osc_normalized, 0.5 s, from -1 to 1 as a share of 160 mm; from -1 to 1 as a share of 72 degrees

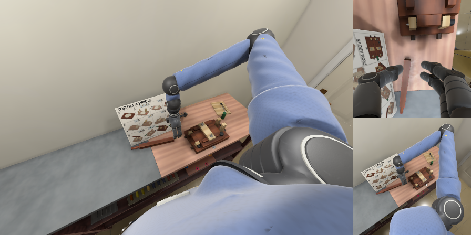R 530 -264 1021, -1 -1 -100, -98 19 1, 42, tips 0 -33 177, 15 31 178, -15 32 178. Base. Head -30 49. Camera 124 -47 1699, 57 -32 -76, -50 -87 0

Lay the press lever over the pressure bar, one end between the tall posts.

[0.244, 0.500, -0.381, -0.002, -0.001, -0.044, 0.44, 0.000, 0.000, 0.000, 0.000, 0.000, 0.000, 0.000, 0.000, 0.000, 0.000, 0.000, 0.000, 0.000, 0.000]
